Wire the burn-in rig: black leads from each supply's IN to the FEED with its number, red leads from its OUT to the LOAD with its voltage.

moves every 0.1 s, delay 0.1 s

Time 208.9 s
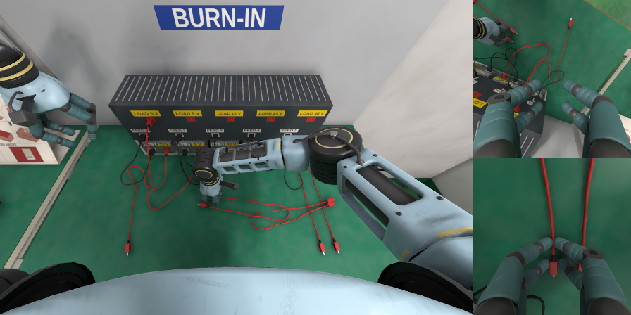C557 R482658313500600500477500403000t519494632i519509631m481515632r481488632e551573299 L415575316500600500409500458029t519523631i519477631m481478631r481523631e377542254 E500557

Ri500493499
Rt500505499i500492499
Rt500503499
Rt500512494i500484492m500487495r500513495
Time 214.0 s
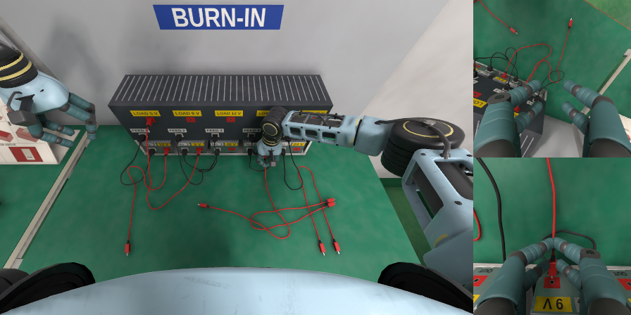C557 R531649344502600503400502498000t519498630i519507631m481512630r481490630e586566297 L415575316500600500409500458029t519523631i519477631m481478631r481523631e377542253 E500557

R501499507
R501499507501500500500
R500499507502500500500
R500498508504500500500
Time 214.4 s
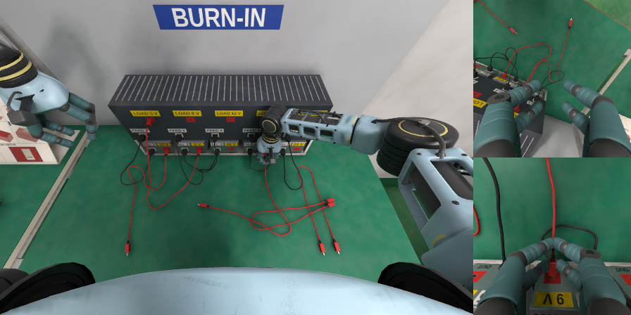C557 R531649347502600503400502498000t519498630i519507631m481512630r481490630e584566298 L415575316500600500409500458029t519523631i519477631m481478631r481523631e377542253 E500557

R501498510505500500500
R501498512505500500500i500450435
R501499513505500500500
R501499513
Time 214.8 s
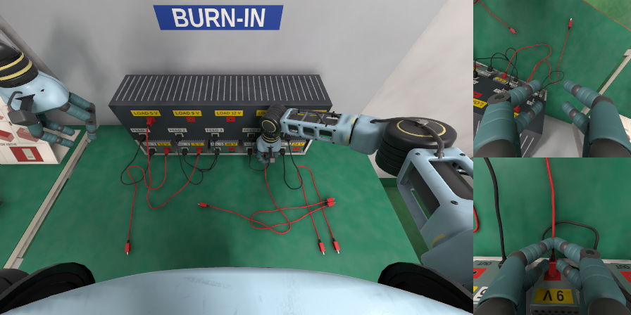C557 R531649349502600506400502498000t519498630i519507631m481512630r481490630e584566299 L415575316500600500409500458029t519523631i519477631m481478631r481523631e377542254 E500557

hold
R501499506
R501499504
hold
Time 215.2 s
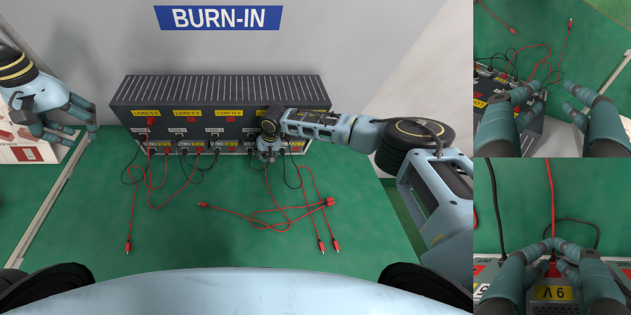C557 R531649351502600508400502498000t519498630i519507631m481512630r481490630e583566300 L415575316500600500409500458029t519523631i519477631m481478631r481523631e377543255 E500557

R500499504
hold
R500499504
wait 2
R500499501 L509509498500498500500t500497499i500505499m500505499r500494499
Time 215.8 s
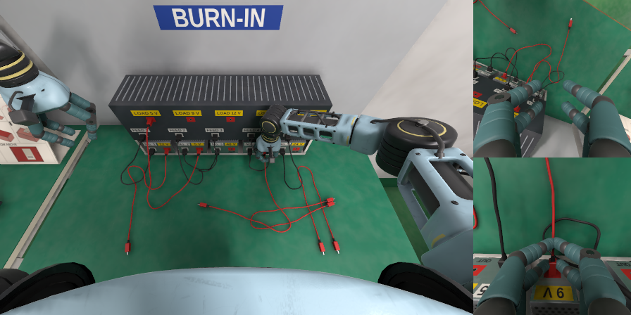C557 R531649350502600508400502498000t519498630i519507631m481511630r481490630e584566299 L415575316500600500409500458029t519523631i519477631m481478631r481523631e377542254 E500557

R500499499t500538464i500450436m500451444r500549443 L519520496500495500500t500487496i500518494m500519493r500481493
R500499498t500529476i500456456m500456461r500543461 L533534493500490500500t500495499i500508498m500508498r500491498
Rt500505494i500483487m500481489r500518489 L543544490500486500500t500487495i500520492m500520491r500480491
Rt500485501i500509499m500505500r500494500 L550552487500483500500t500505502i500492503m500491503r500509503
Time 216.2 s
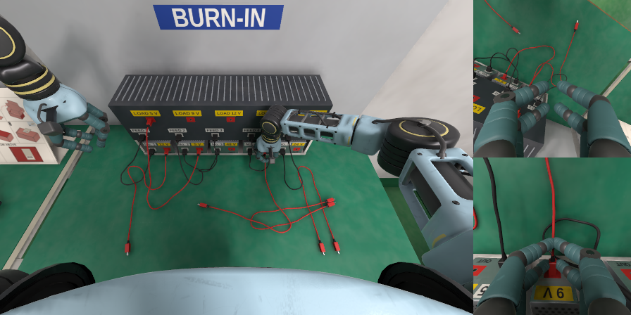C557 R531649349502600509400502498000t519498630i519506631m481512630r481490630e584566298 L421582315500600500412500452010t519514629i519488628m481489628r481511628e377543254 E500557

Rt500482501i500514500m500508501r500490501 L553556486500480500500
Rt500482502i500515502m500509501r500490501 L554557485500478499500
Rt500492501 L555558485500476499500m500494502
Rt500499500m500503500r500498500 L556558485500475499500e519510539
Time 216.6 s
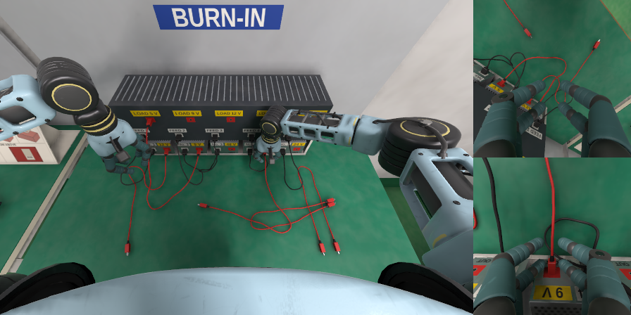C557 R531649349502600509400502498023t519479631i519518631m481519631r481481631e585566298 L438600311499600500425499434020t519519631i519482630m481482630r481518630e379545261 E500557

Rt500502500i500503500m500500501 L556558486501475499500e524511544
Rm500499500e499497501 L556558486501475499500e529516546
R501498498t500498500i500505500m500502500r500498500 L555558486501475499500
R501489493 L555558486501476499500
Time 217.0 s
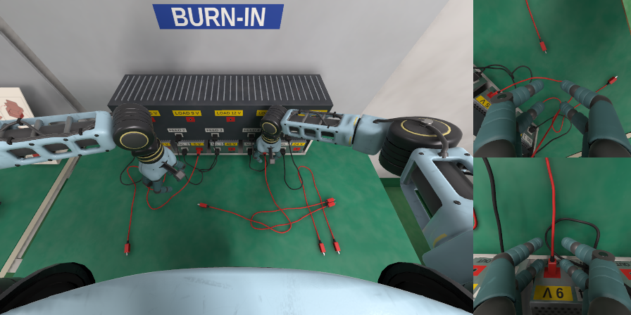C557 R531649349502600509400502498025t519480631i519521631m481520631r481479631e585566298 L456619306499600500446499416022t519519631i519481631m481481631r481519631e386549274 E500557

R501478484 L553558486501478499500
R502467467 L547555487501482499500
R504461450500502501500 L539550489501485499500
R508456438499504501500 L527542492501489499500
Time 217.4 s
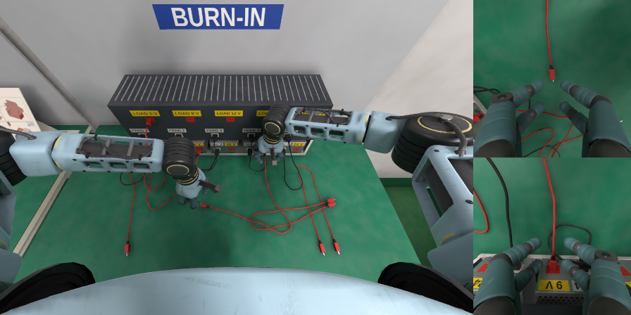C557 R531642342502600510400502498031t519477631i519525631m481522631r481477631e589562296 L472638302499600499468499405022t519519631i519480631m481481631r481519631e399559287 E500557

R512454434498507500500i500499500e539477480 L517534495501492499500
R517452437497509500500i500497500 L508521497
R522451444497510500500 L503511499
R529450455497510500500
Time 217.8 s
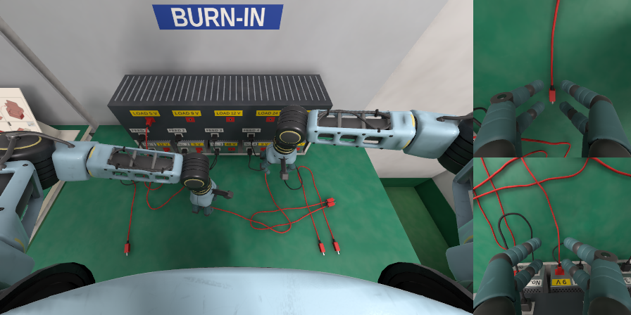C557 R535627323502600509400501506030t519477631i519524631m481522631r481477631e602555290 L477648301500600500476500403022t519519631i519480631m481481631r481519631e406567291 E500557

R537448466497510500500
R544447477496511500500 L500500499500500500500
R549445486496512501500
R554443493496512501500
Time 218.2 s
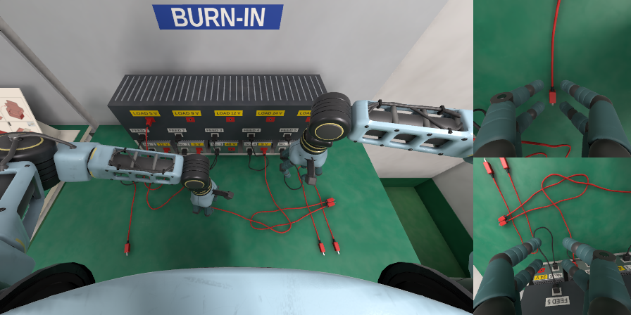C557 R547610312502600506402501518029t519477631i519523631m481522631r481477631e614549279 L477649301500600500476500403022t519519631i519480631m481481631r481519631e406567291 E500557

R558441497497513501500
R560440498497512500500
R561440499497512500500
R561444502497511500500
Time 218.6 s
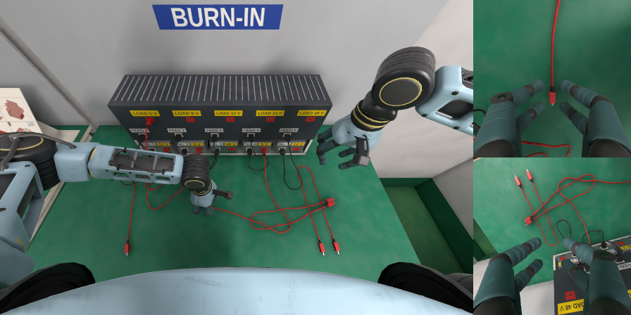C557 R566591311501600503405500531029t519477631i519522631m481522631r481477631e624545263 L477649301500600500476500403022t519519631i519480631m481481631r481519631e406568291 E500557

R558451505497509501500
R551465510498507500500
R542477512498505500500
R528488509
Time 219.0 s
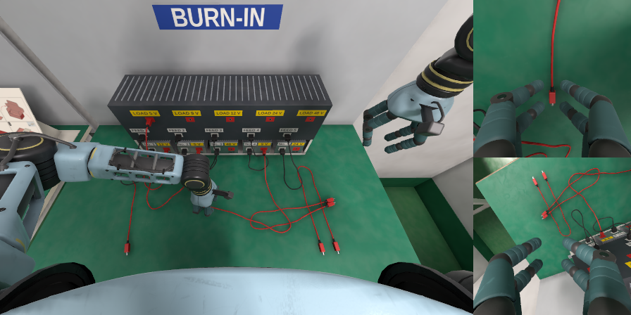C557 R584576314499600501408499540029t519477631i519522631m481522631r481477631e627543254 L477649301500600500476500403022t519519631i519480631m481481631r481519631e406567291 E500557

R514494505500502499500
R505498501
hold
hold
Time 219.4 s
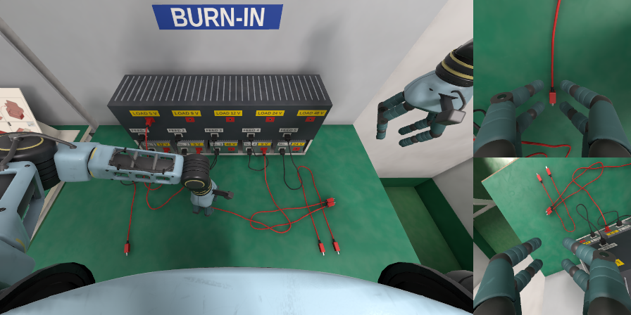C557 R589574315500600500409500542029t519477631i519522631m481522631r481477631e627543253 L477649301500600500476500403022t519519631i519480631m481481631r481519631e406567291 E500557

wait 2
R498499499
R497499499
R497498499
hold
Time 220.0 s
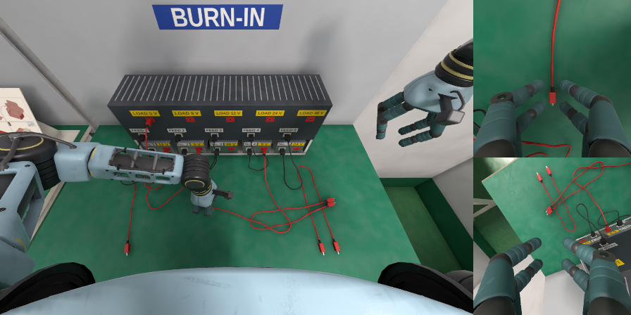C557 R589574315500600500409500542029t519477631i519522631m481522631r481477631e627543253 L477649301500600500476500403022t519519631i519480631m481481631r481519631e406567291 E500557

R498499499
hold
hold
L499505499500499500500
L499511499500498500500
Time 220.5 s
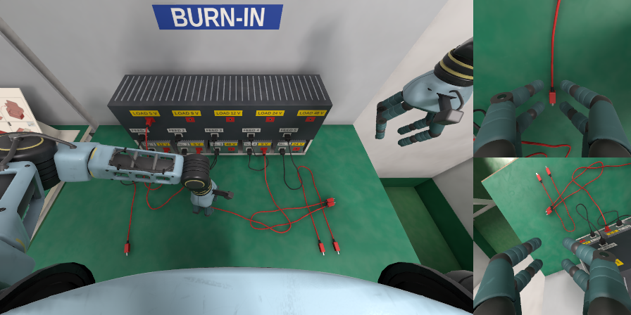C557 R589574316500600500409500542029t519477631i519522631m481522631r481477631e627543253 L477649301500600500476500403022t519519631i519480631m481481631r481519631e406567291 E500557

L500517499500497500500e505506501
L500520499e506507501
L500518500
L499515499
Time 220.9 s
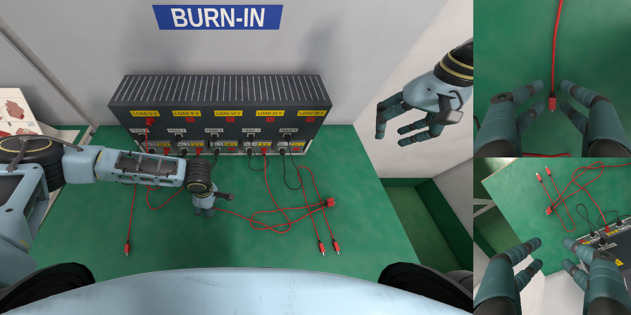C557 R589575316500600500409500542029t519477631i519522631m481522631r481477631e627543253 L477655301500600500479500402022t519519631i519480631m481481631r481519631e408569291 E500557

L499509499
L499505499
L499502499
hold
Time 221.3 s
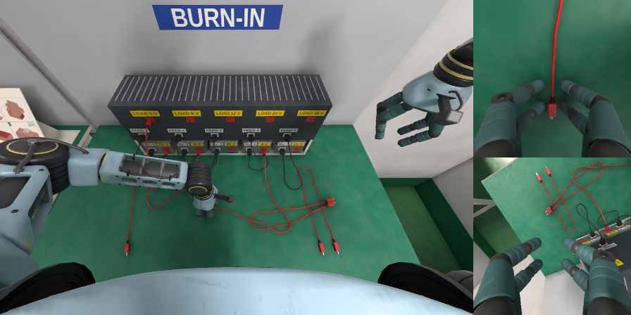C557 R589575316500600500409500542029t519477631i519522631m481522631r481477631e627543253 L477658301500600500479500402022t519519631i519480631m481481631r481519631e409571291 E500557

hold
Lt500496500i500504500m500504500r500496500
hold
Lt500496500m500504500r500496500
Lt500496500i500505500m500504500r500496500
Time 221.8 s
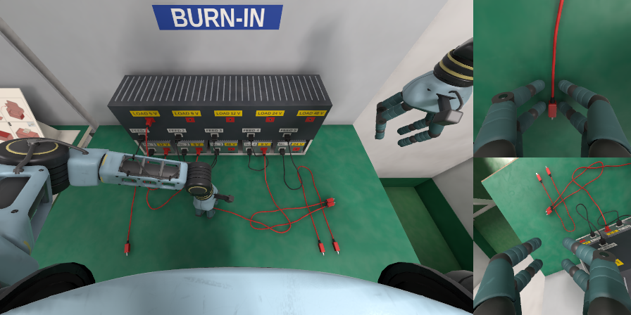C557 R589575316500600500409500542029t519477631i519522631m481522631r481477631e627543253 L477658301500600500479500402017t519516631i519482631m481484631r481517631e408571291 E500557

Lt500496500i500505500m500504500r500496500
Lt500496500i500505500m500504500r500496500
Lt500496500i500506500m500504500r500496500
Lt500496500i500506500m500499500r500501500
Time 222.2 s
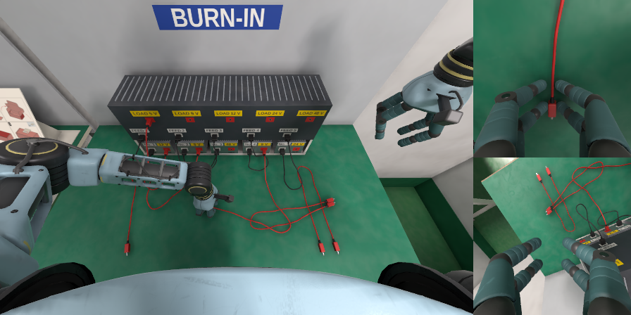C557 R589575316500600500409500542029t519477631i519522631m481522631r481477631e627543253 L477658301500600500479500402010t519511631i519485632m481487631r481514631e408571291 E500557

Lt500496501i500506500m500499500
Lt500496500i500507499
Lt500495500i500508499
Lt500494500i500508499
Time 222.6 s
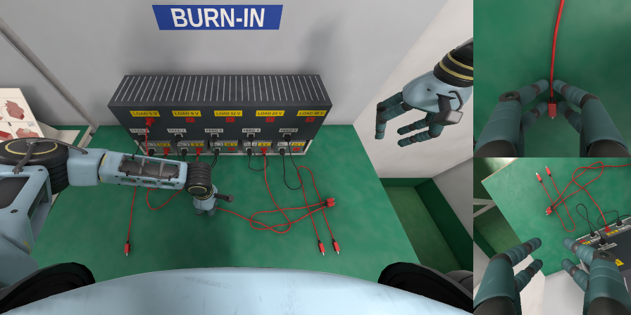C557 R589575316500600500409500542029t519477631i519522631m481522631r481477631e627543253 L477658301500600500479500402002t519506631i519488632m481486631r481515631e408571291 E500557

L499500498t500495500i500507499
L499497498i500508499
L499492498t500496499i500509499
L500485499i500510498
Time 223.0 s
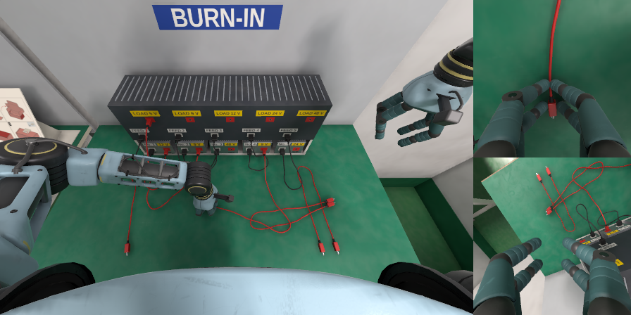C557 R589575316500600500409500542029t519477631i519522631m481522631r481477631e627543253 L477657301500600500479500402000t519504633i519490633m481486631r481515631e408571291 E500557

L500478499t500487493i500519490m500515494r500486494
L499475499t500470479i500541467m500539474r500462475
L499478499t500459463i500552439m500549450r500451451
L499486500t500459459i500552431m500543448r500456449
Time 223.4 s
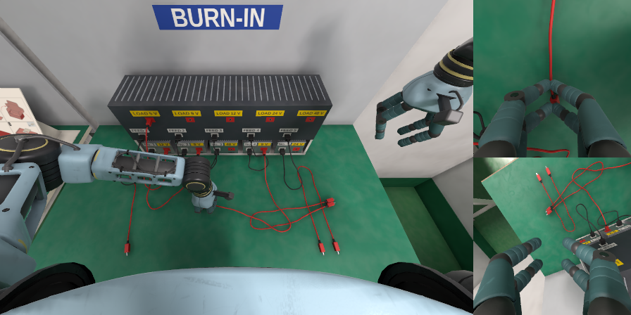C557 R589575316500600500409500542029t519477631i519522631m481522631r481477631e627543253 L477650301500600500479500402000t519502631i519491633m481496628r481505628e407569291 E500557

hold
Lt500461462
hold
hold
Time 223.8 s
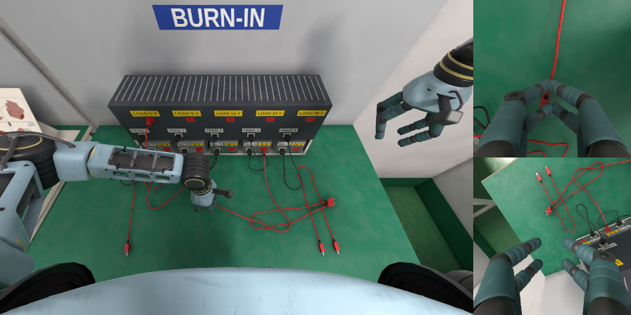C557 R589575316500600500409500542029t519477631i519522631m481522631r481477631e627543253 L478648301500600500479500402000t519500630i519492633m481496628r481505627e406567291 E500557

hold
Lt499465468i500550440m500541455r500459456
Lt500483486i500535471m500525480r500475481
Lt500509499i500503494m500497500r500503500
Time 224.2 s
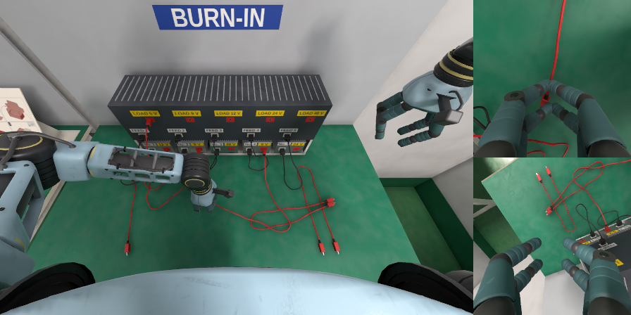C557 R589575316500600500409500542029t519477631i519522631m481522631r481477631e627543253 L478648301500600500479500402000t519500630i519492633m481496628r481505627e406567291 E500557

Lt500519501i500488498m500485503r500515503
Lt500519502i500485500r500514504
Lr500511503
Lt500504501i500494501
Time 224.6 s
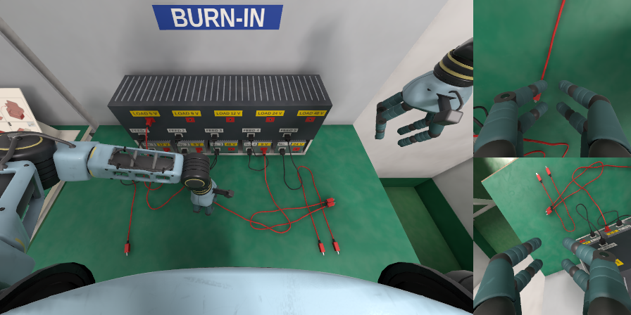C557 R589575316500600500409500542029t519477631i519522631m481522631r481477631e627543253 L478648301500600500479500402020t519519631i519483630m481484630r481516630e406567291 E500557

Lt500499500i500499500
Li500501500
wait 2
L499485499
L499470499e494485501
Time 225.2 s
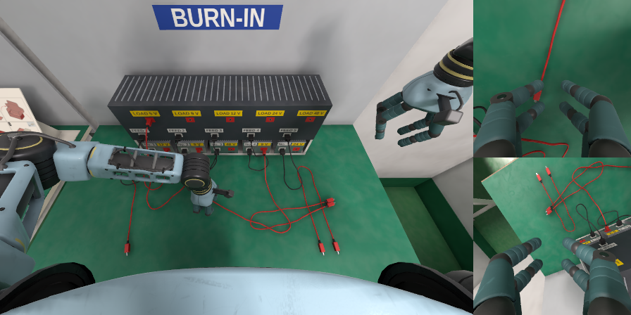C557 R589575316500600500409500542029t519477631i519522631m481522631r481477631e627543253 L477648301500600500479500402023t519520631i519480631m481481631r481519631e406567291 E500557

L499454499e494477502
L500448499
L499451498
L499460499
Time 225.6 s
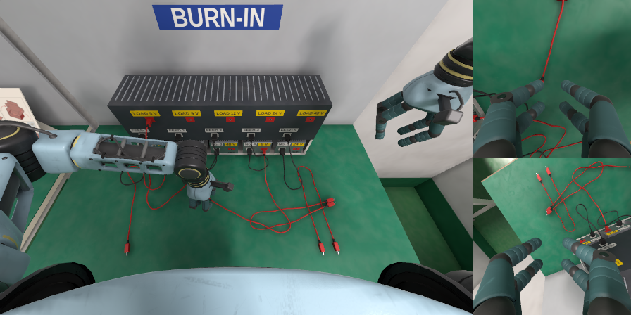C557 R589575316500600500409500542029t519477631i519522631m481522631r481477631e627543253 L478634302500600500479500402023t519520631i519480631m481481631r481519631e404561292 E500557

L499474499
hold
hold
hold
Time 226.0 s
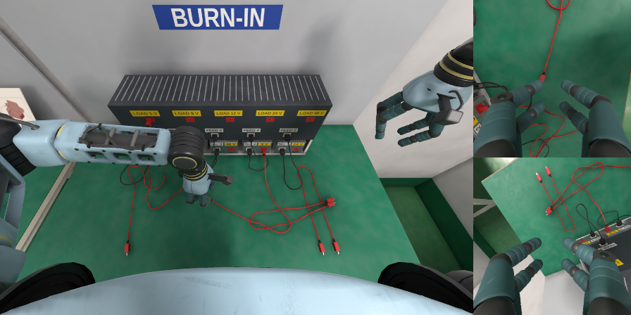C557 R589574316500600500409500542029t519477631i519522631m481522631r481477631e627543253 L477625301500600500479500402023t519520631i519480631m481481631r481519631e403557291 E500557

hold
L500491493
L501485488
L502489484
L502503482500501500500
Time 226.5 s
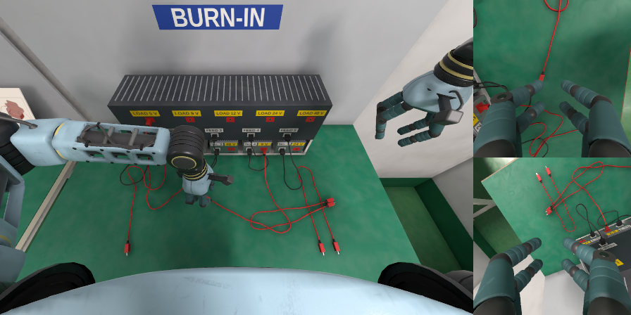C557 R589575316500600500409500542029t519477631i519522631m481522631r481477631e627543253 L478623300500600500479500402023t519520631i519480631m481481631r481519631e403556291 E500557

L502526482500505500500
L502546483500510500500e507519502
L501559486500515500500
L501562489500517500500
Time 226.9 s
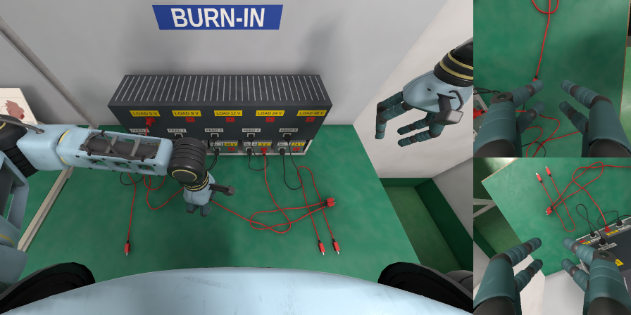C557 R589574316500600500409500542029t519477631i519522631m481522631r481477631e627543254 L479629295500600500475500403023t519520631i519480631m481481631r481519631e404559292 E500557

L501555497500515499500
L500545505500513499500
L499533519500510499500
L499522531501508499500
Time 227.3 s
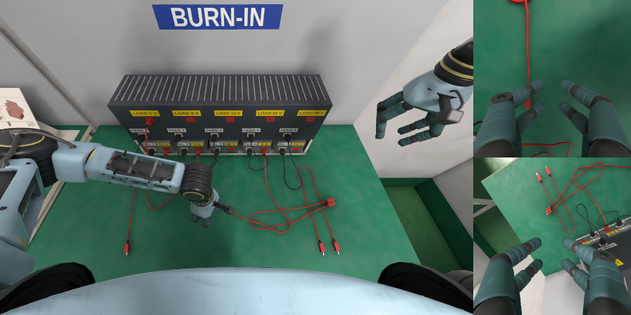C557 R589574316500600500409500542029t519477631i519522631m481522631r481477631e627543253 L479648293500600499459499409023t519520631i519480631m481481631r481519631e407567292 E500557

L499513536e509497506
L499506534e509496506
L499502523
hold
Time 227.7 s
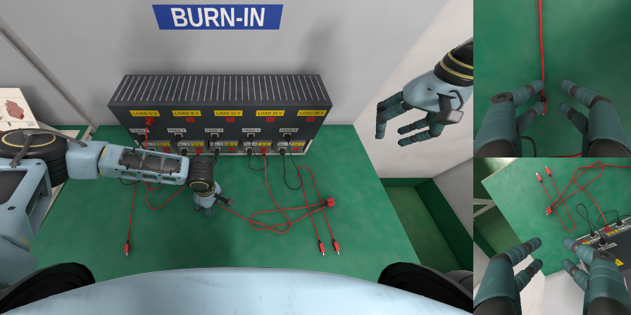C557 R589574316500600500409500542029t519477631i519522631m481522631r481477631e627543253 L479654304500600500452500412023t519520631i519480631m481481631r481519631e410567293 E500557

hold
hold
hold
hold
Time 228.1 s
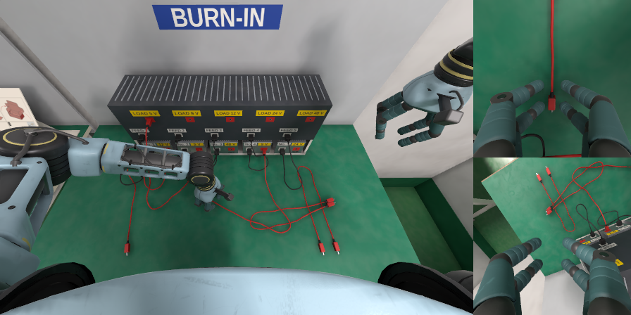C557 R589574315500600500409500542029t519477631i519522631m481522631r481477631e627543253 L479654307500600500452500412023t519520631i519480631m481481631r481519631e411567294 E500557

L500504499
L500508499500500501500
L500510499
L500510499
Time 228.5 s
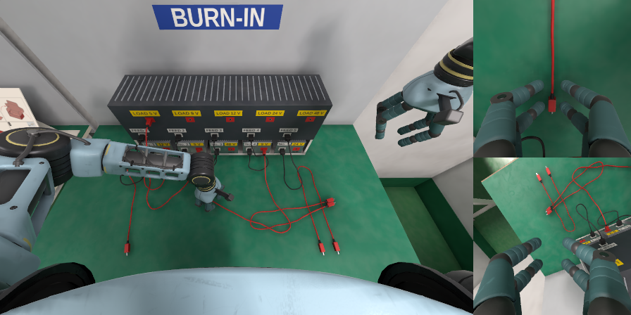C557 R589574316500600500409500542029t519477631i519522631m481522631r481477631e627543253 L479655307500600500452500412023t519520631i519480631m481481631r481519631e411568294 E500557

L500507499
L499505499
L499502499
hold
